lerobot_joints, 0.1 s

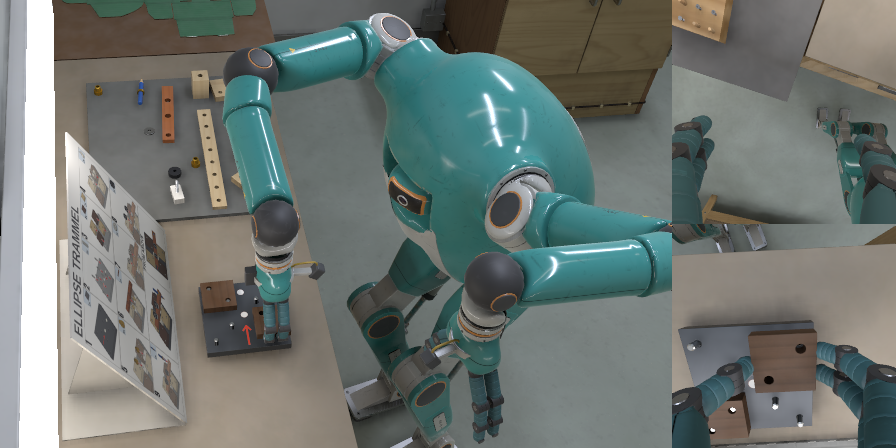R joints 132 21 -91 76 109 -78 5, 476 124 50, -1 2 -100, 26 96 1, 52, tips 0 -35 145, 12 35 147, -12 35 146. L joints 68 133 -30 107 -53 95 -78, 353 463 238, 0 0 -100, 0 -100 0, 126, tips 0 75 145, 12 -74 147, -12 -74 147. Torso joints 377. Base. Camera 929 986 1339, -37 -57 -73, -89 46 9
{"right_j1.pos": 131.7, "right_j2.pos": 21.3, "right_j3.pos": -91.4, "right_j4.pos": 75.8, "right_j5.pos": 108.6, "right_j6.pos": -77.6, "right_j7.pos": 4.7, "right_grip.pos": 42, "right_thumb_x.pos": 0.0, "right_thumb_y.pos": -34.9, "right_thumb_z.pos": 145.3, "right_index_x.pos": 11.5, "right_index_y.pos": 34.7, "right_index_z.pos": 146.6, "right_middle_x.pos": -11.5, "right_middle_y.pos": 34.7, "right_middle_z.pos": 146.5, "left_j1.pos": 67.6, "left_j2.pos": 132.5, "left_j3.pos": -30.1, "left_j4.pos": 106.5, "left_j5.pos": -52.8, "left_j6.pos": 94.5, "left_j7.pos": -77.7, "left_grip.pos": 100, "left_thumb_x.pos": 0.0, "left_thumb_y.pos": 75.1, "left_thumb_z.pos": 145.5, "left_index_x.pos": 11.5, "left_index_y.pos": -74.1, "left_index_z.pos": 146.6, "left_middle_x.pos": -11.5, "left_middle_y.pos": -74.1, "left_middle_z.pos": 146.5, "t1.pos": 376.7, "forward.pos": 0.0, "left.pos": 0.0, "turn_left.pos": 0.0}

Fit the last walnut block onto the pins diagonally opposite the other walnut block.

{"right_j1.pos": 131.6, "right_j2.pos": 21.1, "right_j3.pos": -91.4, "right_j4.pos": 75.4, "right_j5.pos": 108.6, "right_j6.pos": -77.6, "right_j7.pos": 4.5, "right_grip.pos": 30, "right_thumb_x.pos": 0.0, "right_thumb_y.pos": -17.5, "right_thumb_z.pos": 141.3, "right_index_x.pos": 11.5, "right_index_y.pos": 21.0, "right_index_z.pos": 143.8, "right_middle_x.pos": -11.5, "right_middle_y.pos": 20.5, "right_middle_z.pos": 143.6, "left_j1.pos": 67.6, "left_j2.pos": 132.5, "left_j3.pos": -30.2, "left_j4.pos": 106.5, "left_j5.pos": -52.8, "left_j6.pos": 94.5, "left_j7.pos": -77.7, "left_grip.pos": 100, "left_thumb_x.pos": 0.0, "left_thumb_y.pos": 75.1, "left_thumb_z.pos": 145.5, "left_index_x.pos": 11.5, "left_index_y.pos": -74.1, "left_index_z.pos": 146.5, "left_middle_x.pos": -11.5, "left_middle_y.pos": -74.1, "left_middle_z.pos": 146.5, "t1.pos": 376.7, "forward.pos": -0.1, "left.pos": -0.1, "turn_left.pos": 0.0}
